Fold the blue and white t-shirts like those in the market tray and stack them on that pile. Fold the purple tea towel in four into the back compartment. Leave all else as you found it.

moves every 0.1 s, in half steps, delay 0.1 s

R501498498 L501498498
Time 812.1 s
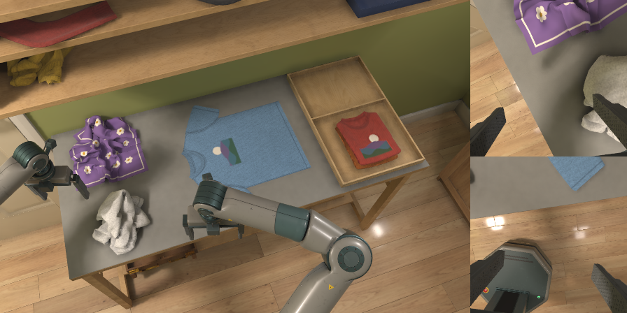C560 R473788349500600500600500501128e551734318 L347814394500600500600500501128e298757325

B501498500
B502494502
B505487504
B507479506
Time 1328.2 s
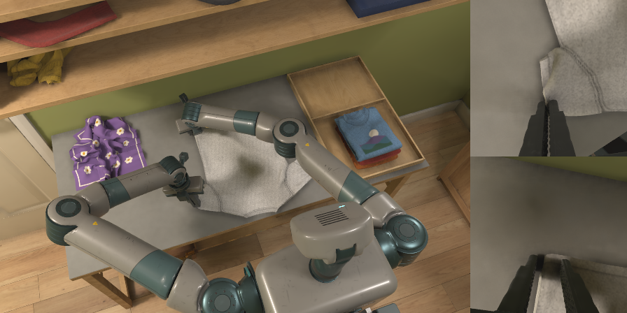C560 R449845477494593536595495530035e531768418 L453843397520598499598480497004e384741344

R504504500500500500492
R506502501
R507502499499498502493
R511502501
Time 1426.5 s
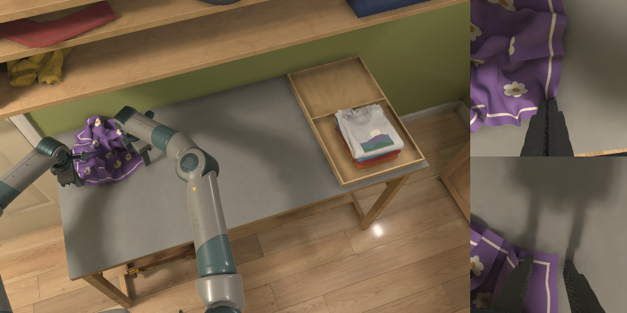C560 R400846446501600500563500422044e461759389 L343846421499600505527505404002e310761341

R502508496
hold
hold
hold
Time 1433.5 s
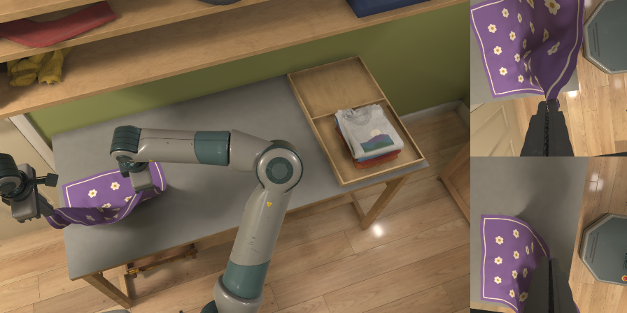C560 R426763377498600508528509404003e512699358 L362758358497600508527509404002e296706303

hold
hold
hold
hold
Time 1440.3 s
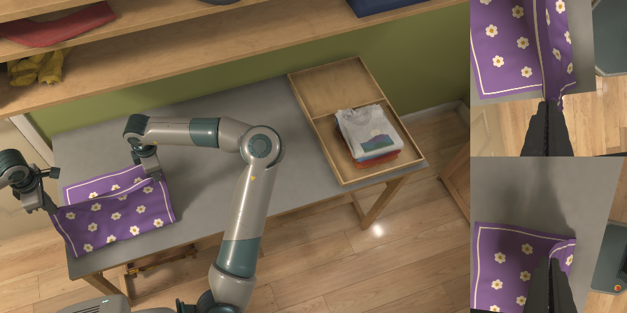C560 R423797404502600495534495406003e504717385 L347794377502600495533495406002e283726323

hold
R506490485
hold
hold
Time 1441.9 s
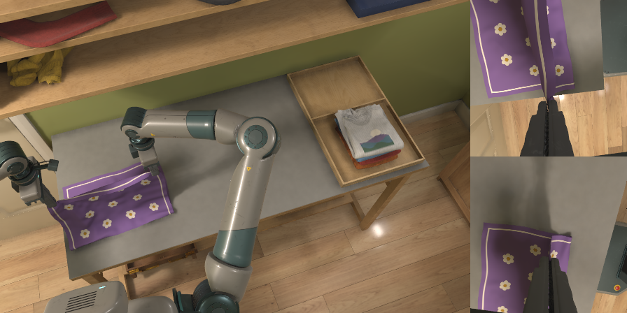C560 R423796406501600496534496406003e503717386 L346793379502600496533495406002e282725324

hold
hold
hold
hold
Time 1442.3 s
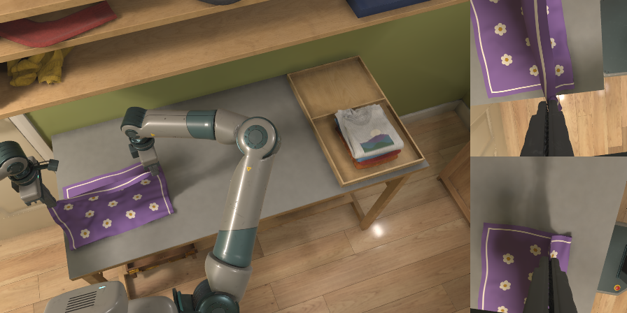C560 R423796406501600496534495406003e503717386 L346793379502600496533495406002e282725324

hold
hold
hold
hold
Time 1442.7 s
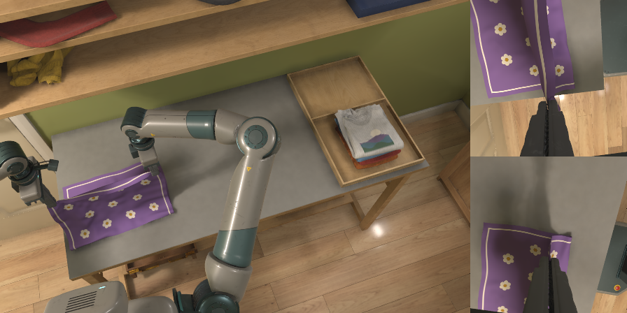C560 R423796406501600496534495406003e503717386 L346793379502600496533495406002e282725324

hold
hold
hold
hold
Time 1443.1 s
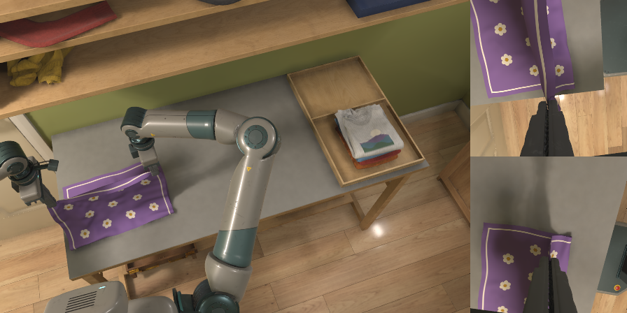C560 R423796406501600496534495406003e503717386 L346793379502600496533495406002e282725324

hold
R503494490 L504494488
R508490480502500501500 L507488479502500501500
R515482463504500502500 L513480462504498502500
R520476449505500503500 L519476447505498503500
R522476440506500501500 L522476437507498504500
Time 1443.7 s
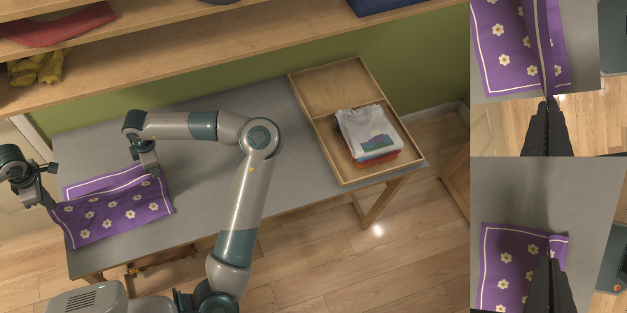C560 R424794401500600498534498406003e507716384 L348791374501600497533497406002e281724322

R525478434506500501500 L524478431507498504500
R526484428506500501500e533478472 L527482426508498502500e493474469
R529486423505500503500e536478469 L529486423506500501500e496472469
R527488426507500504500 L527488426505500503500
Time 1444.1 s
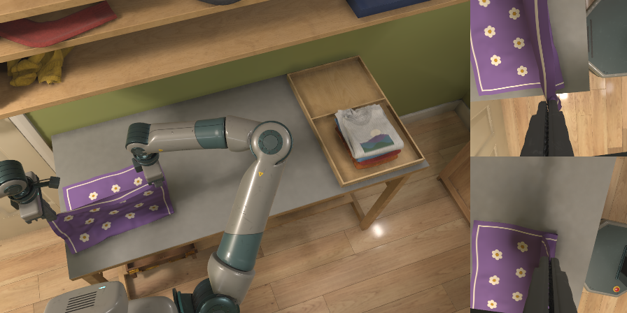C560 R428791391499600502534502406003e512712379 L352788363499600502534502406002e280719316

R523492438 L522494440505500503500
R509506473500500500500 L508506475500500500500
R495522509493500496500 L495522509495500497500
R484532539488500496500 L484532539488500496500
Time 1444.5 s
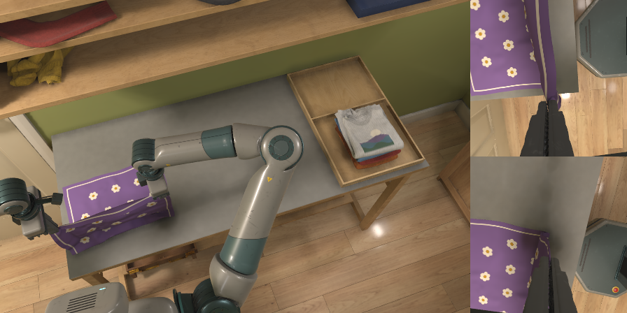C560 R431791383498600504534504406003e516710376 L354788356498600504534505406002e280717314

R479534554488500496500 L477534553488500496500
R477530558492500498500 L476530560490500497500
R479526557495500497500e463522528 L477526558493500496500
R479524554495500497500e461520527 L478526556495500497500e505528530
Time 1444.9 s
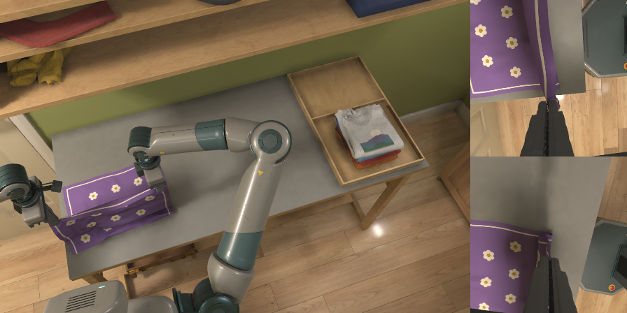C560 R427797393501600497534497406003e510716383 L350794366501600497534497406002e280724320

R479526554495500497500 L478530556495500497500e507528531
R479532554495500497500 L478534556495500497500e510528532
R481538553495500497500 L480538555495500497500
R482542552 L481544553495500497500
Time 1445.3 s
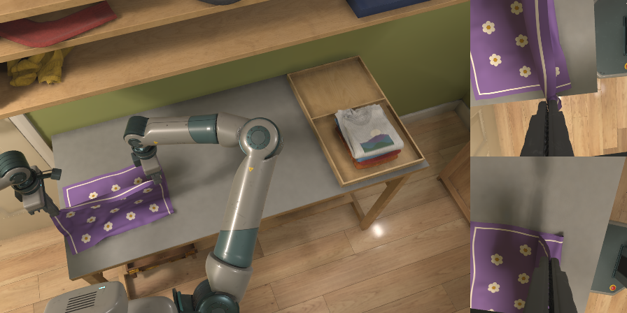C560 R424802403503600493534493406003e504719387 L347799376503600493534493406002e281728324

R484544548496500498500 L481544549
R487538538496500498500 L486540540496500500500
R491532527 L490530528
R494518515 L493518517
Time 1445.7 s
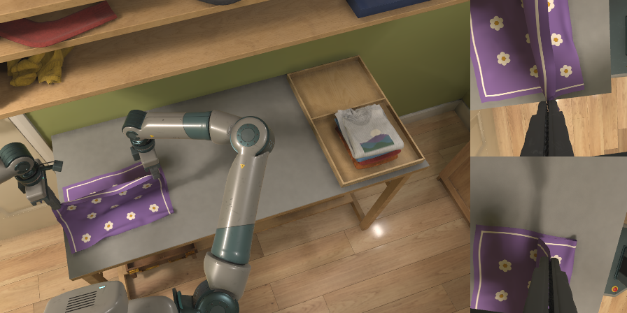C560 R421809410504599490534490406003e499725391 L344806383503599490534489406002e282733329

L497508505500500500500
L500502500
hold
hold
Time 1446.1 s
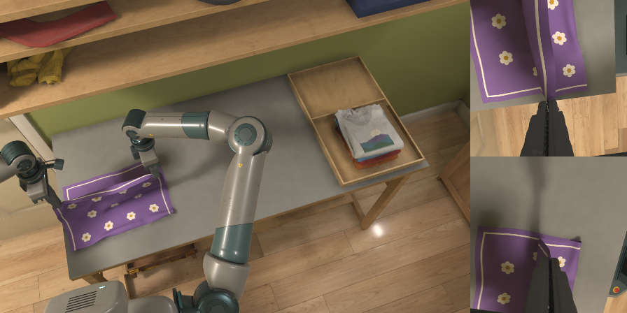C560 R421810411504599491534490406003e498725392 L344807384503599490534489406002e283734330

hold
hold
hold
R505490491 L505490491502500501500
R507482483502500501500 L507480481504500502500
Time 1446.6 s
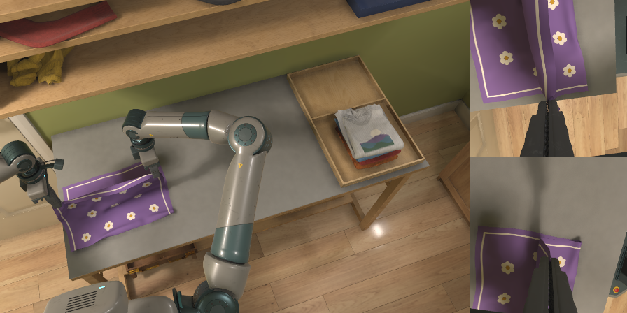C560 R421810411504599491534490406003e498725392 L344807384503599490534489406002e283734330

R513466471504500502500 L515466467506500501500
R518454460505500503500e527470478 L520456456506500501500e496468478
R522444453505500503500e533462472 L524448449506500501500
R523442451505500503500 L522444448507500504500
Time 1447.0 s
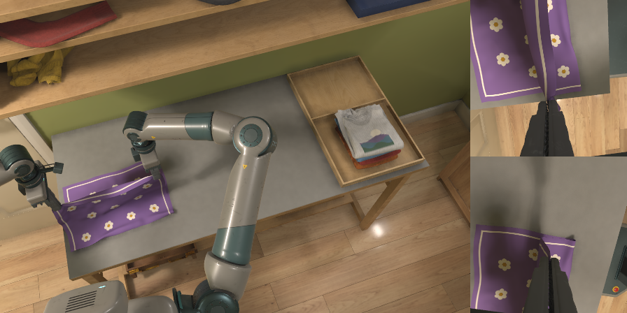C560 R423805406503600493534492406003e501723390 L346802379503600493534493406002e282732327

R520442452505500503500 L522442448507500504500
R519440454505500503500 L521440450507500504500
R519432456506500501500 L519434454508500502500
R517426455508500502500 L517430455508500502500
